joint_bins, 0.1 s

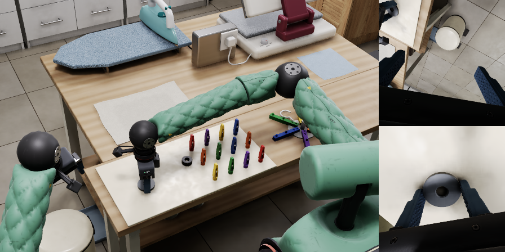R joints 103 1 -99 95 -79 80 16, 620 288 23, 0 0 -100, 98 -22 0, 56. L joints 128 99 -85 126 -71 104 -132, 454 567 295, 37 -16 -91, -23 94 -26, 110. Torso joints 455. Base. Camera -440 630 1214, 69 -32 -65, -40 -92 3

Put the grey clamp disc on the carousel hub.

130 129 130 129 130 129 130 106 128 128 128 128 128 128 128 255 128 128 128 128
